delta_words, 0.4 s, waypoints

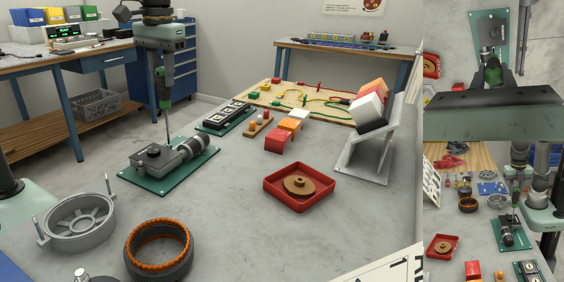R -113 188 635, 0 100 0, -84 0 54, 31. Base. Camera 415, 0 48 88, 100 0 0

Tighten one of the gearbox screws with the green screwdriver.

R down 3 away 1 cw 53 close 9 B500500500
